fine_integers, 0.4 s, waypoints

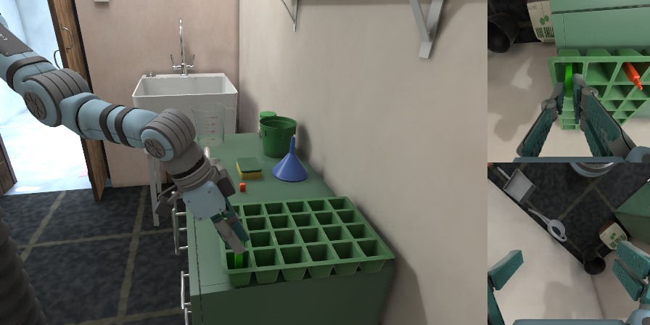R 551 -213 252, 0 0 -100, 0 100 0, 120. L 597 346 95, 32 29 -90, -66 75 0, 12. Camera 854 -14 472, -50 75 -44, 83 56 1
55056,-21349,25175,-1,31404,13,11993,59686,34579,9548,-9671,25424,2196,1174

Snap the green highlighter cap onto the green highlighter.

55263,-21195,25168,0,31424,-5,11999,59694,34574,9948,-9719,25438,2156,0
